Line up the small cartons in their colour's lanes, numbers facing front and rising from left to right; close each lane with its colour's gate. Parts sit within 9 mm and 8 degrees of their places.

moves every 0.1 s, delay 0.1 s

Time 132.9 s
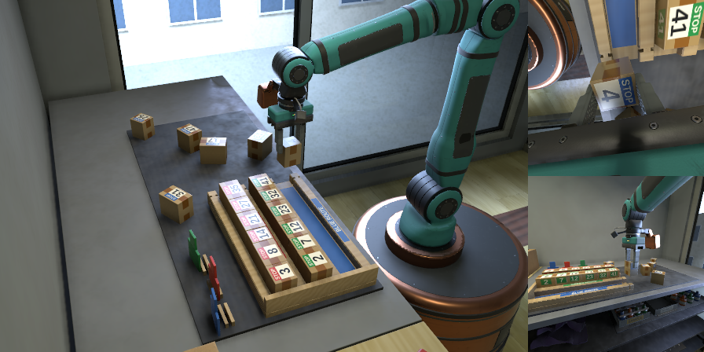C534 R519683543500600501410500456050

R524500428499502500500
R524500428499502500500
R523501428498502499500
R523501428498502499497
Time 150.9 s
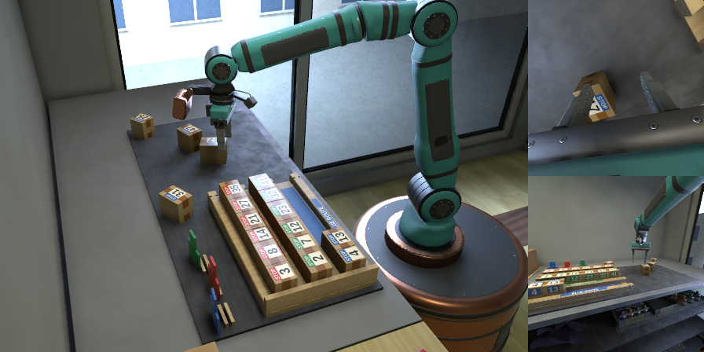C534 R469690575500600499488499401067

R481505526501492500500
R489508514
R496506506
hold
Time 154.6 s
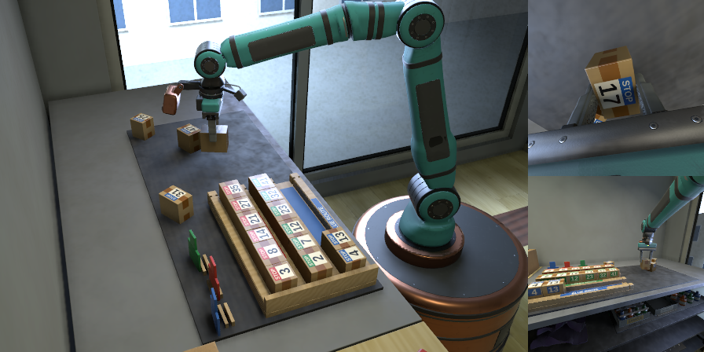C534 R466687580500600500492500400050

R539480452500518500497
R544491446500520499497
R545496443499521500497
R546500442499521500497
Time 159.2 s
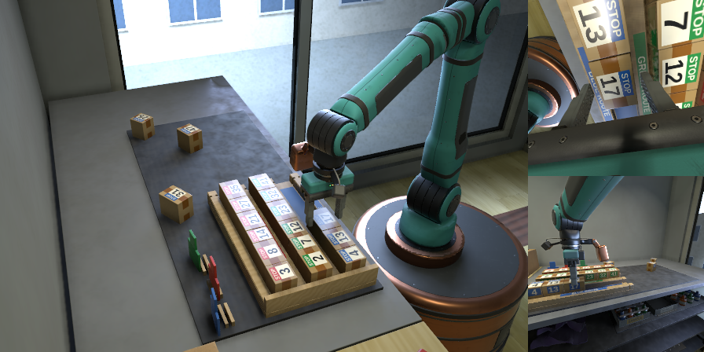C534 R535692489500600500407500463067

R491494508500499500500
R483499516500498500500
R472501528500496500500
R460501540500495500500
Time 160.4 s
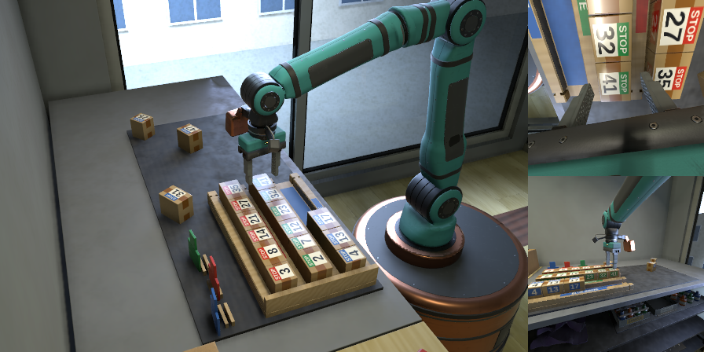C534 R494689530500600499416500446067

R443500557501493501500
R443501557501492501500
R442501557500493501500
R442501557500493500500
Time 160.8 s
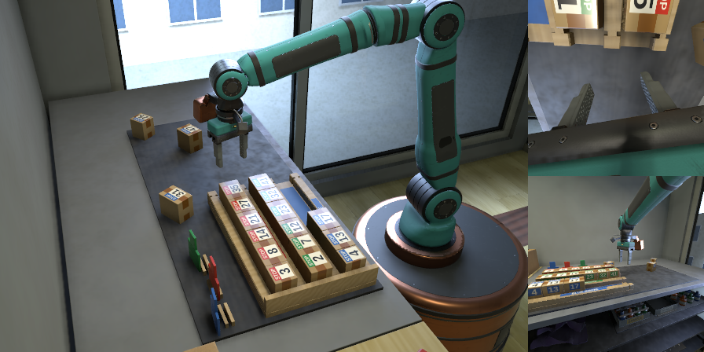C534 R473689550500600500422500438067

R442500557500493500500
R443500557501492501500
R443500557501492501500
R443500557501492501500
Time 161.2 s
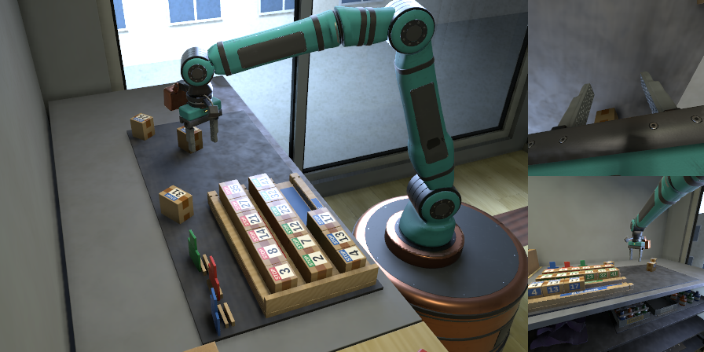C534 R453690571500600499428500431067

R443500557501493500500
R443500556500493500500
R443500556500493500500
R443500556500492501500
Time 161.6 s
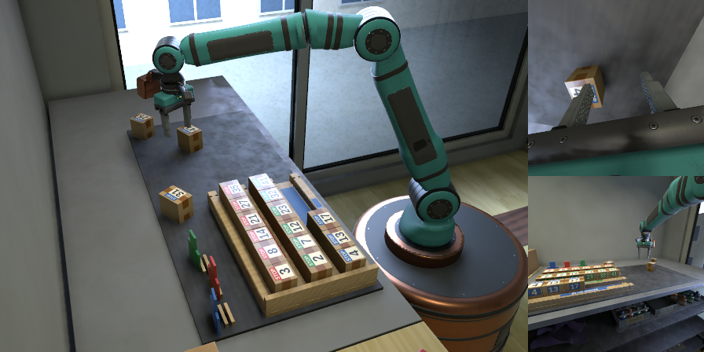C534 R432689591501600500435500424067

R445500556501492501500
R447500554501493501500
R453501548500494501500
R461501539500495500500
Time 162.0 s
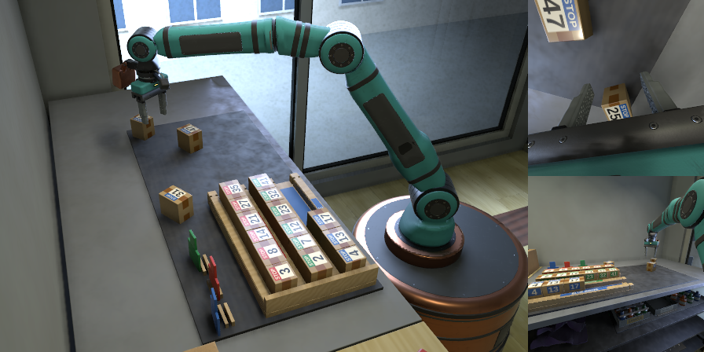C534 R412690612500600500442500418067

R473502528500496500500
R485505516
R494506508
hold
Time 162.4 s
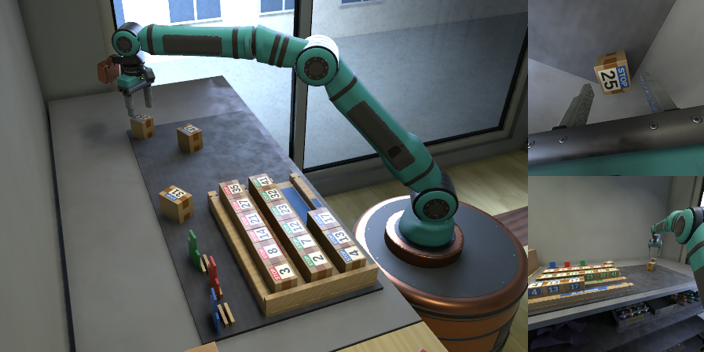C534 R402691621501600500446500416067

hold
R500501501
hold
hold
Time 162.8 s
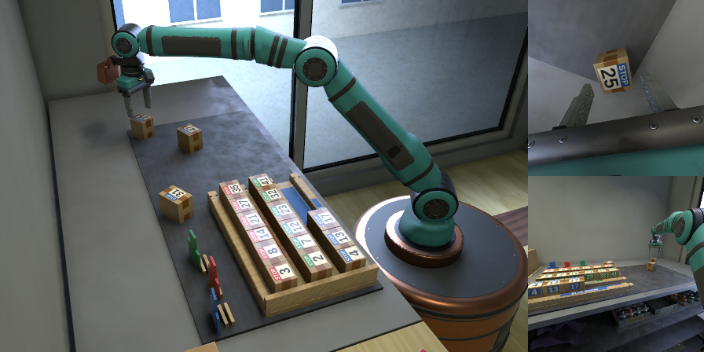C534 R402692621500600500446500416067

R501504501
R502510501
R502519501
R503525502
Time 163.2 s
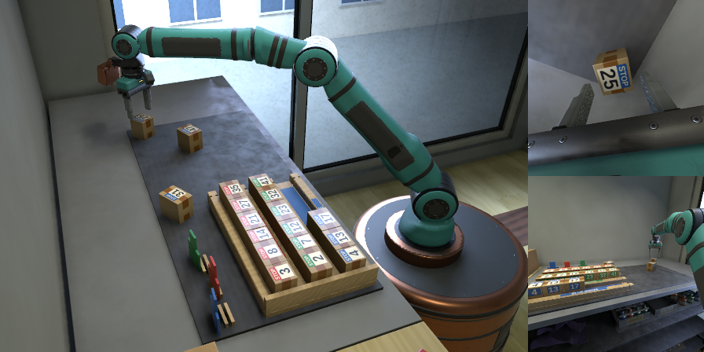C534 R402694621500600500446500416067

R502524502500500501500
R502518501
R501509501
hold
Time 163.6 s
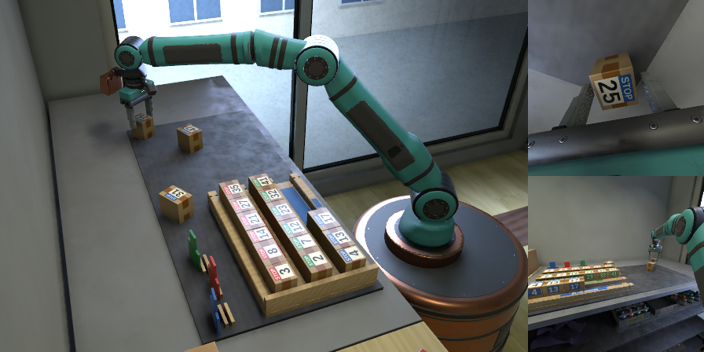C534 R403702622500600500446500416067

R500500501
R500499501500500500481
hold
R501499501
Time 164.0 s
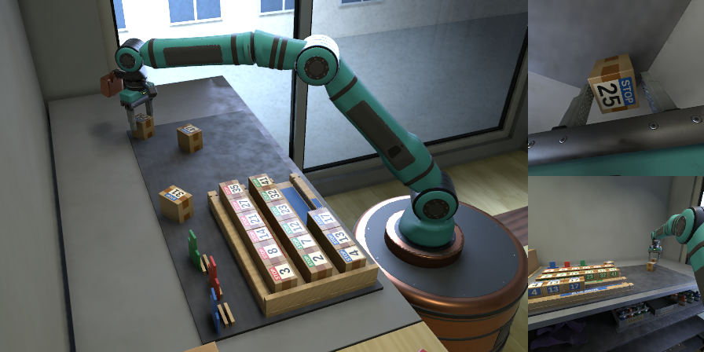C534 R402703622500600500446500416050

hold
hold
R501499501500500500497
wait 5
R501498501
hold
hold
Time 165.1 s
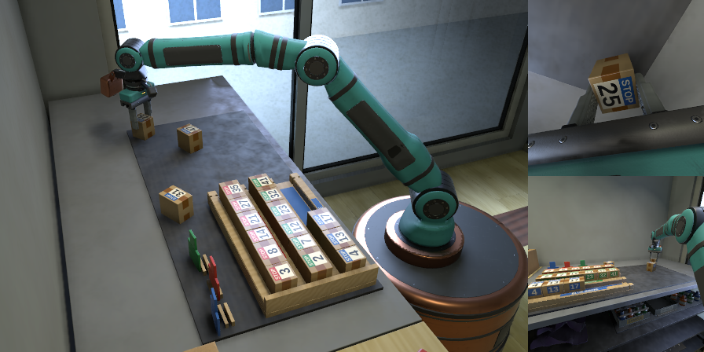C534 R403703622500600500446500416050

hold
R501492501499500500497
R502482500499500500497
R505465497500500500497
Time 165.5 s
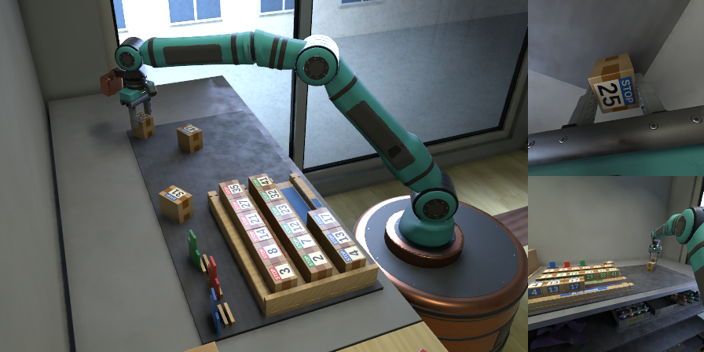C534 R403700622500600500446500416050

R511453491500501500497
R522449482500503500497
R533455472500505500497
R545469461500506500497
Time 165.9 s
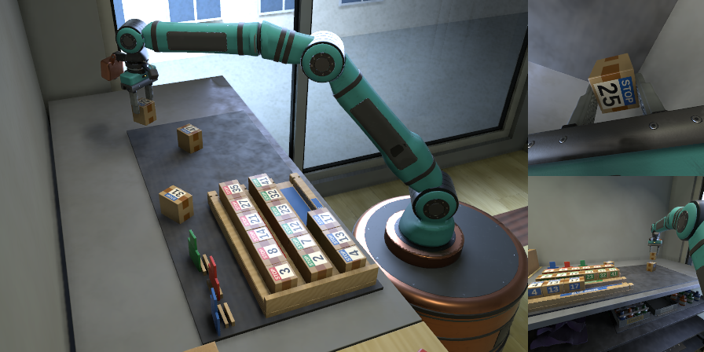C534 R409684616500600500443500418050

R554483453500507500497
R559494449500508500497
R560498448500509500497
R560499448499509500497
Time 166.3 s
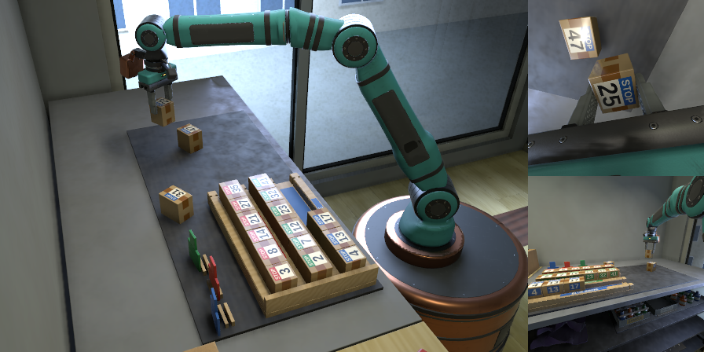C534 R429680597500600501436500424050

R560499447499509500497
R561499447499508500497
R561499447500508500497
R560499448500508500497
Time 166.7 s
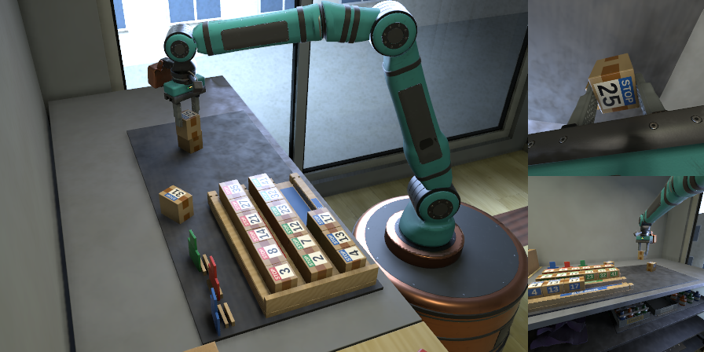C534 R451680577499600500428500431050

R560499448500508500497
R559499448499509499497
R560499447499509499497
R559500447499509499497
